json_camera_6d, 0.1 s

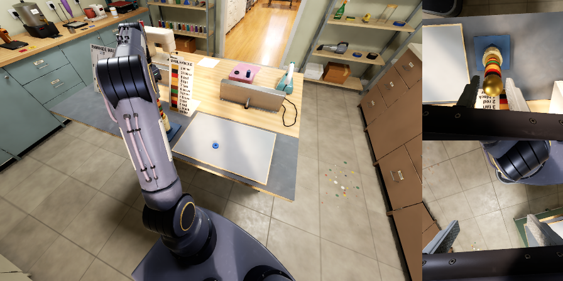R 348 241 196, 0 63 78, -82 -45 36, 110. L -256 -207 683, 0 62 78, -86 -39 31, 41. Camera 653, 0 -62 -78
{"right": {"position": [0.348, 0.241, 0.196], "rotation": [-0.574, 0.639, -0.513, -0.819, -0.448, 0.359], "gripper": 0.110}, "left": {"position": [-0.256, -0.207, 0.683], "rotation": [-0.503, 0.678, -0.537, -0.865, -0.395, 0.311], "gripper": 0.041}}

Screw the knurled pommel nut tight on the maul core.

{"right": {"position": [0.348, 0.241, 0.196], "rotation": [-0.574, 0.639, -0.512, -0.819, -0.448, 0.359], "gripper": 0.110}, "left": {"position": [-0.256, -0.207, 0.683], "rotation": [-0.046, 0.782, -0.621, -0.999, -0.038, 0.026], "gripper": 0.041}}
